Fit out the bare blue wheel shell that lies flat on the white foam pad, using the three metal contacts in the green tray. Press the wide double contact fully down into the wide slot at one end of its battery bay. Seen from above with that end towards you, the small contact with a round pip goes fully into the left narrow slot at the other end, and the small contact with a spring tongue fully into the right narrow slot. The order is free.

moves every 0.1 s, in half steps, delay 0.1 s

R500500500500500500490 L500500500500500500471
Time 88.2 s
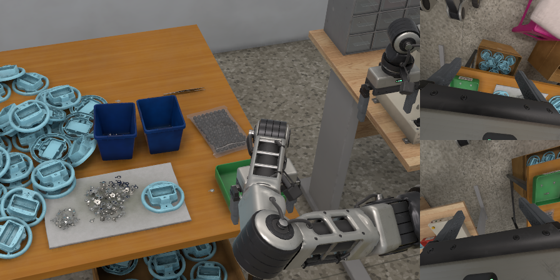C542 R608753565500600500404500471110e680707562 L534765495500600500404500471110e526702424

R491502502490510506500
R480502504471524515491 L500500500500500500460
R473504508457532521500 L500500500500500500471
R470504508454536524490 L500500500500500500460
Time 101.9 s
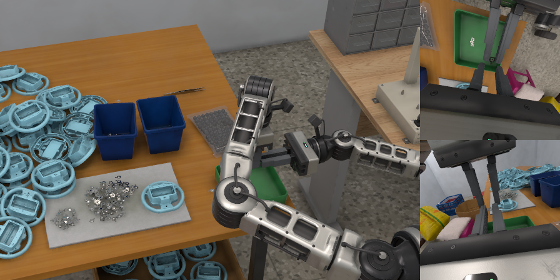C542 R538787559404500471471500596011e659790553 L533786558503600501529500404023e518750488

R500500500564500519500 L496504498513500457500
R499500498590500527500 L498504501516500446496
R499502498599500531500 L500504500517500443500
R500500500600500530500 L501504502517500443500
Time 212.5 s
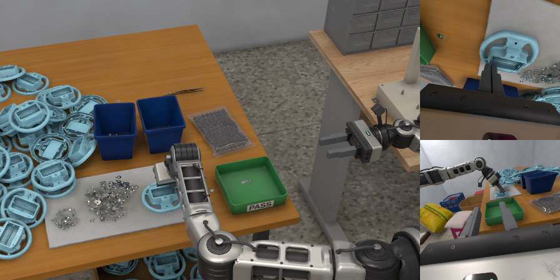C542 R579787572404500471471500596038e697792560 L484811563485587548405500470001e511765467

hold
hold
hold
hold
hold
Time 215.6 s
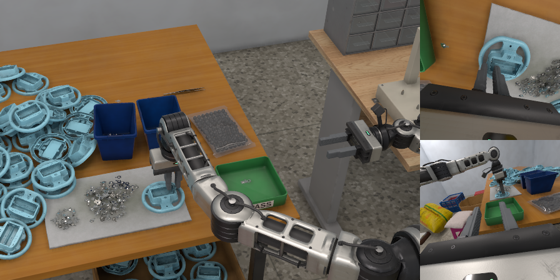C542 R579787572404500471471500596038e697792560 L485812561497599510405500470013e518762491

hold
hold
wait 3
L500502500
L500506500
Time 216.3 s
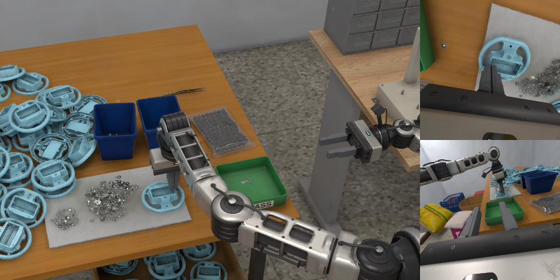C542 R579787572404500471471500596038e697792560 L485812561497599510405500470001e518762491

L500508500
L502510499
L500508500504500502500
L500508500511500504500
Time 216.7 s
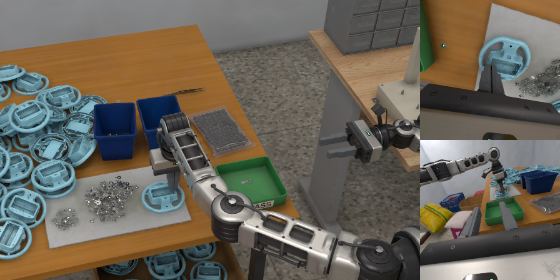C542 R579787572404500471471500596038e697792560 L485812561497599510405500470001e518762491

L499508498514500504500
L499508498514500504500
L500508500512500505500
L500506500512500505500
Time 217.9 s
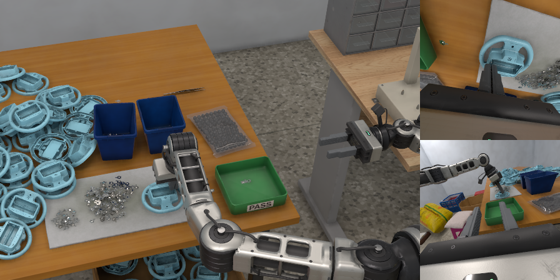C542 R579787572404500471471500596038e697792560 L485812561489593534405500470001e512764474

hold
hold
hold
hold
hold
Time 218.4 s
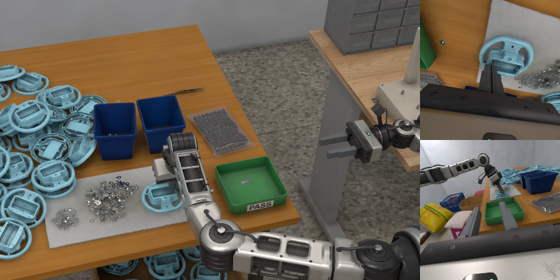C542 R579787572404500471471500596038e697792560 L485812561489593534405500470001e512764474

hold
hold
hold
hold
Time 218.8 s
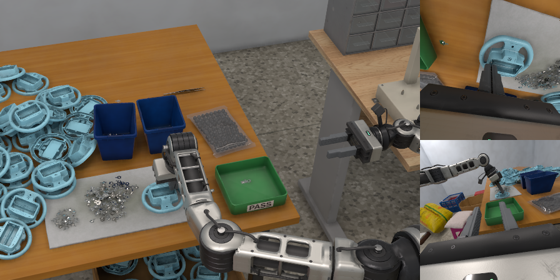C542 R579787572404500471471500596038e697792560 L485812561489593534405500470001e512764474

hold
hold
hold
L499508498
hold
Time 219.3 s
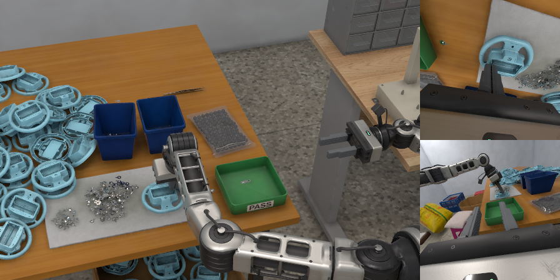C542 R579787572404500471471500596038e697792560 L485812561489593534405500470001e512764474

hold
hold
hold
hold
hold
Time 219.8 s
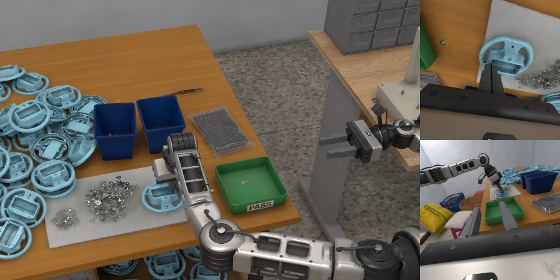C542 R579787572404500471471500596038e697792560 L485812561490593534405500470001e512764474

hold
hold
hold
hold
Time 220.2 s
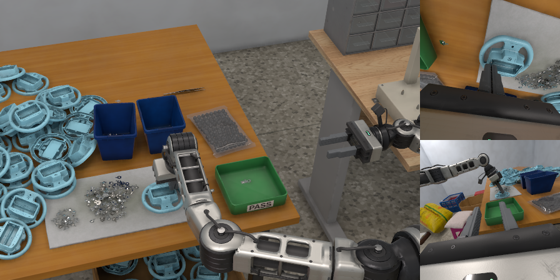C542 R579787572404500471471500596038e697792560 L485812561490593534405500470001e512764473

hold
hold
hold
hold
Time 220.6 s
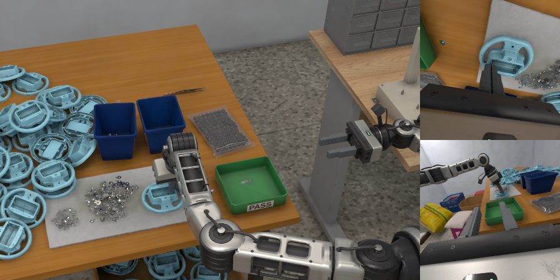C542 R579787572404500471471500596038e697792560 L485812561490593534405500470001e512764473

hold
hold
hold
hold
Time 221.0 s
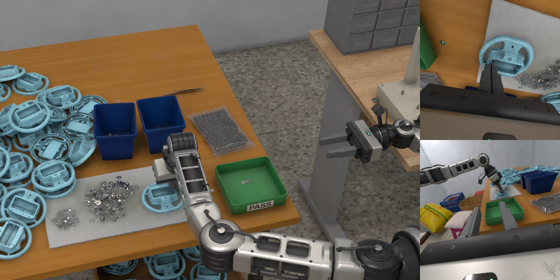C542 R579787572404500471471500596038e697792560 L485812561490593534405500470001e512764473

hold
hold
hold
hold
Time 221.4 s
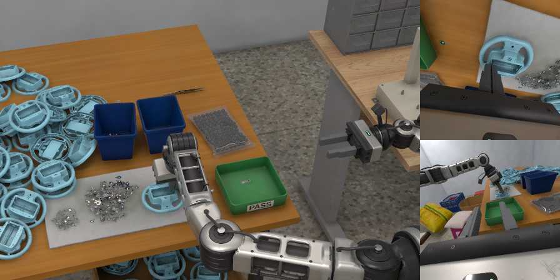C542 R579787572404500471471500596038e697792560 L485812561490593534405500470001e512764473

hold
hold
hold
hold
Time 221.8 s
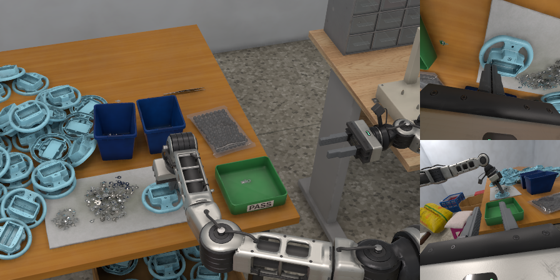C542 R579787572404500471471500596038e697792560 L485812561490593534405500470001e512764473

hold
hold
hold
hold
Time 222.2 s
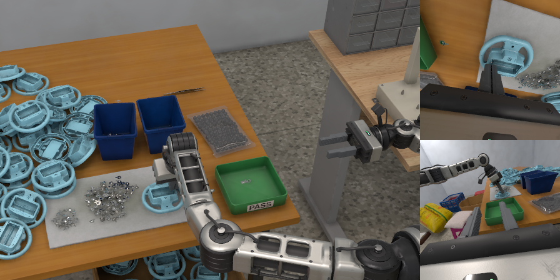C542 R579787572404500471471500596038e697792560 L485812561490593534405500470001e512764473

hold
hold
hold
hold
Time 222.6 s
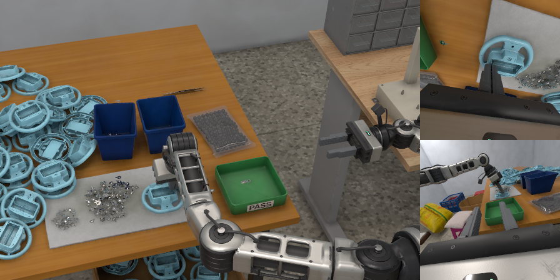C542 R579787572404500471471500596038e697792560 L485812561490593534405500470001e512764473

hold
hold
hold
hold
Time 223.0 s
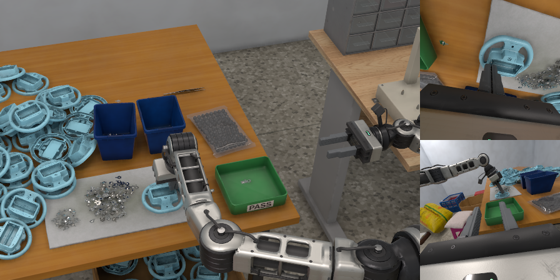C542 R579787572404500471471500596038e697792560 L485812561490593534405500470001e512764473

hold
L500508500
hold
hold
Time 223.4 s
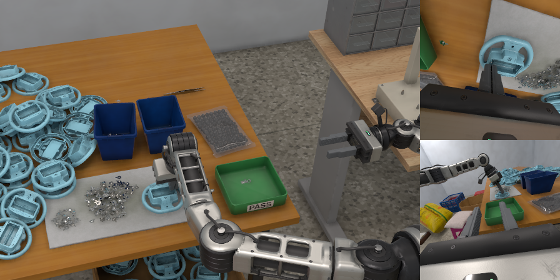C542 R579787572404500471471500596038e697792560 L485812561489593534405500470001e512764473

hold
hold
hold
hold
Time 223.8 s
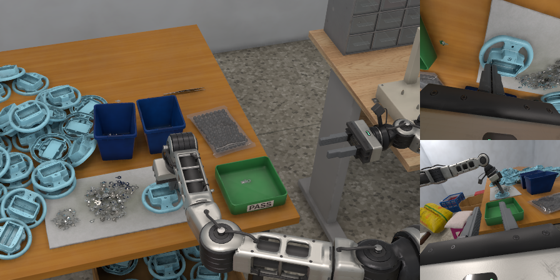C542 R579787572404500471471500596038e697792560 L485812561489593534405500470001e512764473

hold
hold
hold
hold
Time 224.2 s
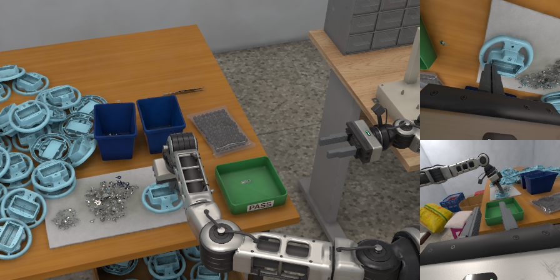C542 R579787572404500471471500596038e697792560 L485812561489593534405500470001e512764473

hold
hold
hold
hold
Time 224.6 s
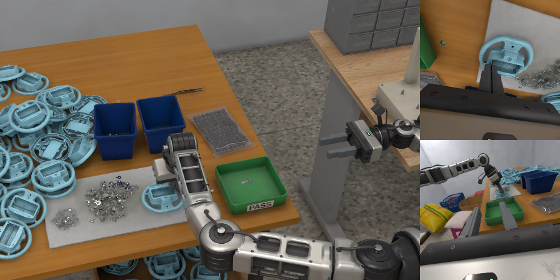C542 R579787572404500471471500596038e697792560 L485812561489593534405500470001e512764473

hold
hold
hold
hold
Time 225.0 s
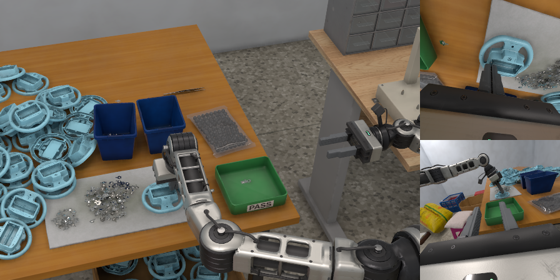C542 R579787572404500471471500596038e697792560 L485812561489593534405500470001e512764473

hold
hold
hold
hold
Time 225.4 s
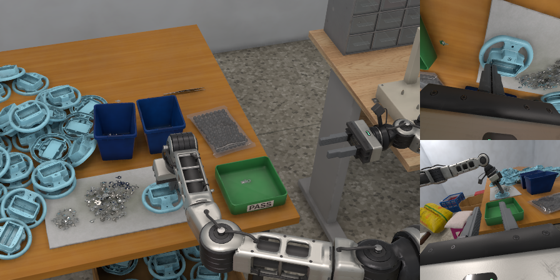C542 R579787572404500471471500596038e697792560 L485812561489593534405500470001e512764473

hold
hold
hold
hold
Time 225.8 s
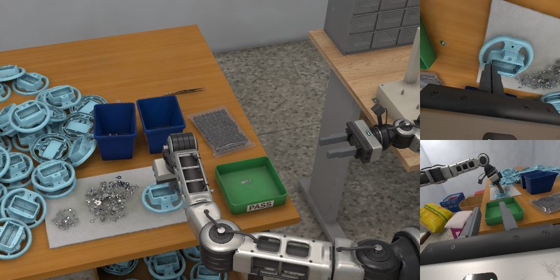C542 R579787572404500471471500596038e697792560 L485812561489593534405500470001e512764473

hold
hold
hold
hold
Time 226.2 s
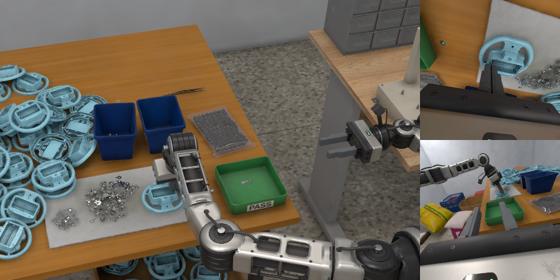C542 R579787572404500471471500596038e697792560 L485812561489593534405500470001e512764473

hold
hold
hold
hold
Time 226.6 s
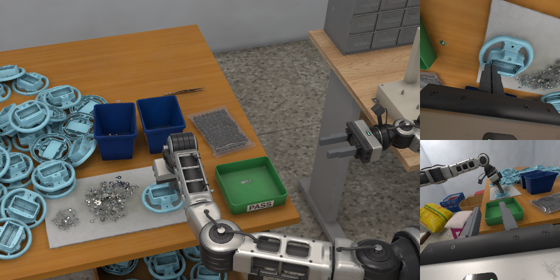C542 R579787572404500471471500596038e697792560 L485812561489593534405500470001e512764473

hold
hold
hold
hold
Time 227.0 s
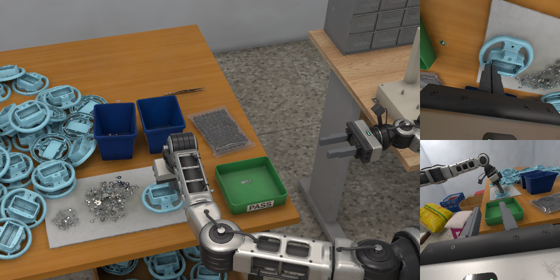C542 R579787572404500471471500596038e697792560 L485812561489593534405500470001e512764473

hold
hold
hold
hold
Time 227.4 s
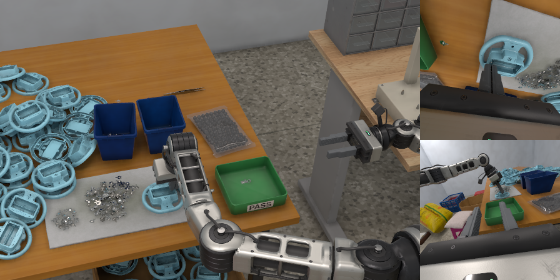C542 R579787572404500471471500596038e697792560 L485812561489593534405500470001e512764473

hold
hold
hold
hold
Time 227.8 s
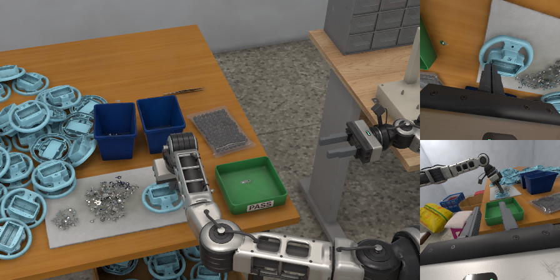C542 R579787572404500471471500596038e697792560 L485812561489593534405500470001e512764473

hold
hold
hold
hold
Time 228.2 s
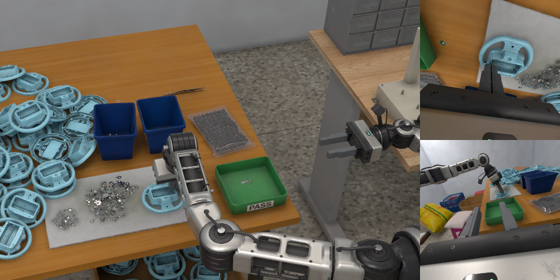C542 R579787572404500471471500596038e697792560 L485812561489593534405500470001e512764473

hold
hold
hold
hold
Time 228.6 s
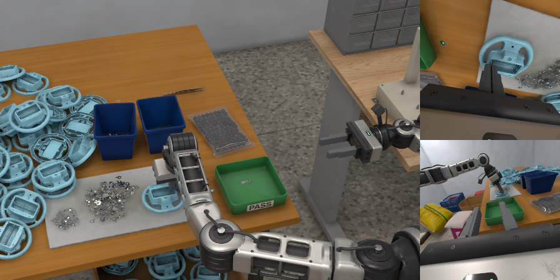C542 R579787572404500471471500596038e697792560 L485812561489593534405500470001e512764473

hold
hold
hold
hold
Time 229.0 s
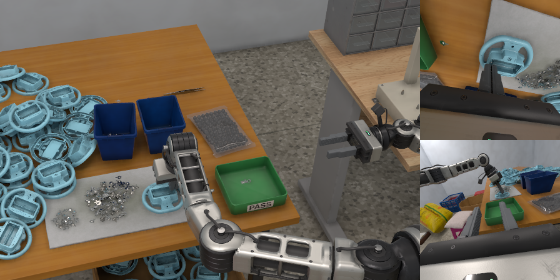C542 R579787572404500471471500596038e697792560 L485812561489593534405500470001e512764473

hold
hold
hold
hold
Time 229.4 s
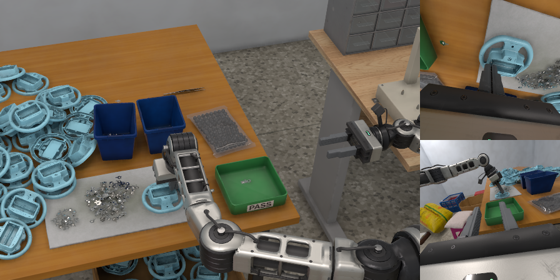C542 R579787572404500471471500596038e697792560 L485812561489593534405500470001e512764473

hold
hold
hold
hold
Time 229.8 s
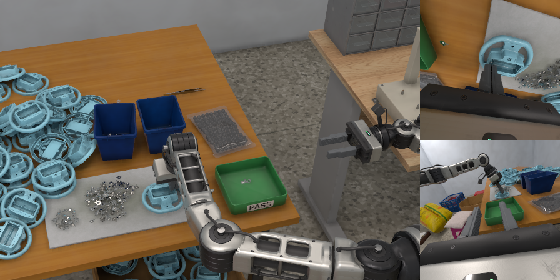C542 R579787572404500471471500596038e697792560 L485812561489593534405500470001e512764473

hold
hold
hold
hold
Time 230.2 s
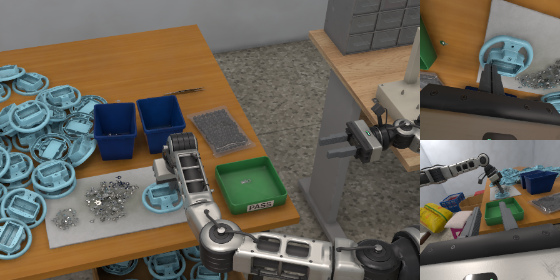C542 R579787572404500471471500596038e697792560 L485812561489593534405500470001e512764473

hold
hold
hold
hold
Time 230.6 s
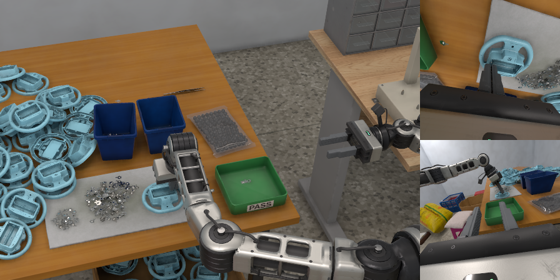C542 R579787572404500471471500596038e697792560 L485812561489593534405500470001e512764473

hold
hold
hold
hold
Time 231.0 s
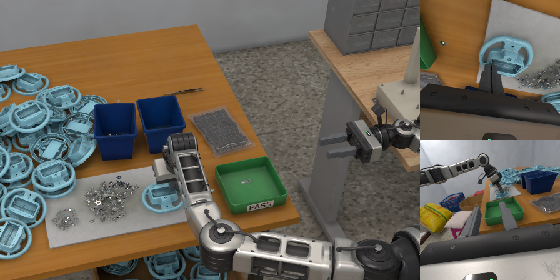C542 R579787572404500471471500596038e697792560 L485812561489593534405500470001e512764473

hold
hold
hold
hold
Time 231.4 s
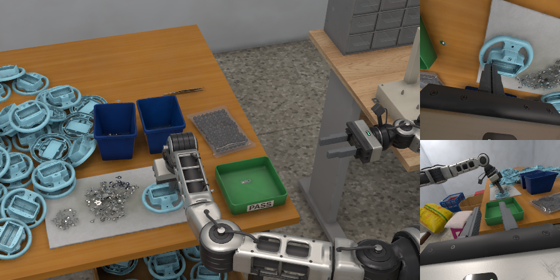C542 R579787572404500471471500596038e697792560 L485812561489593534405500470001e512764473

hold
hold
L499506498497500500500
L500504500494500500500
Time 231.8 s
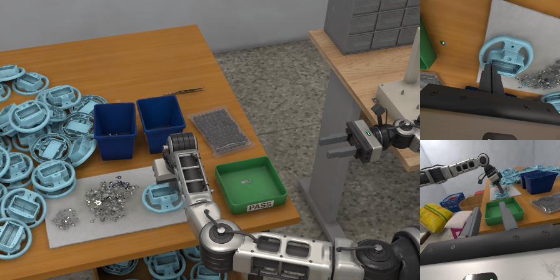C542 R579787572404500471471500596038e697792560 L485812561490594534405500470001e512764474

L500502500493500498500
L500500500493500498512
hold
hold
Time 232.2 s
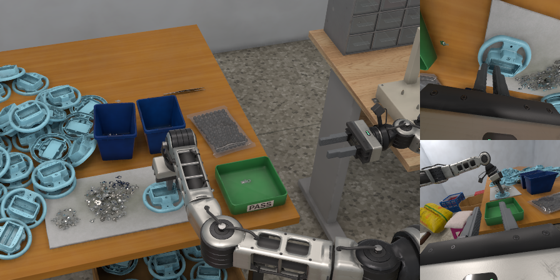C542 R579787572404500471471500596038e697792560 L485812561491595530405500470013e513764476

hold
L498500501
L498496501503500500500
L500492503507500502500
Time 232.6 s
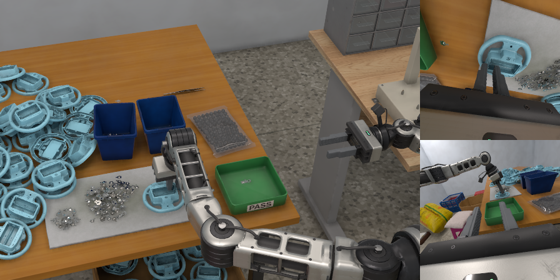C542 R579787572404500471471500596038e697792560 L485812561491595530405500470013e513764476

L500492503515500505500
L497492503521500506500
L495492504522500507500
L495492504521500506500
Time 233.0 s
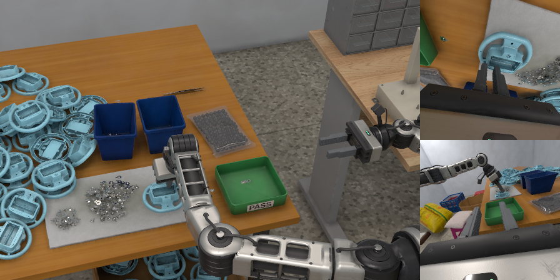C542 R579787572404500471471500596038e697792560 L485810562486589543405500470013e512764469

L498494501514500504500
hold
L500500500500500500500
L500502500499500498487
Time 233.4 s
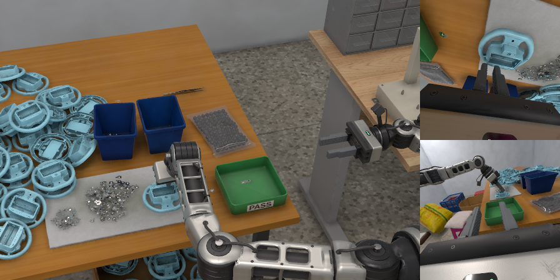C542 R579787572404500471471500596038e697792560 L484809562485587548405500470013e511765466

hold
hold
hold
hold
